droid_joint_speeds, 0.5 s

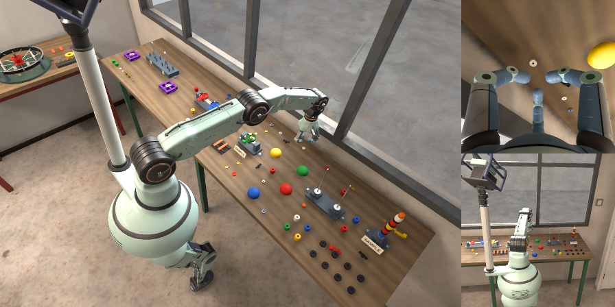R joints 10 69 38 1 67 -127, 680 -124 61, 1 0 -100, -44 90 0, 28, tips 0 -22 132, 19 11 133, -19 11 133. Torso joints 301. Base. Camera -179 -569 1021, 42 49 -76, 76 -65 0

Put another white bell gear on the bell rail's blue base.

[0.02, 0.06, -0.11, 0.00, 0.05, -0.02, 0.81, 0.000, 0.000, 0.000, 0.000, 0.000, 0.000, 0.000, 0.000, 0.000, 0.000, 0.000, 0.000, 0.000]
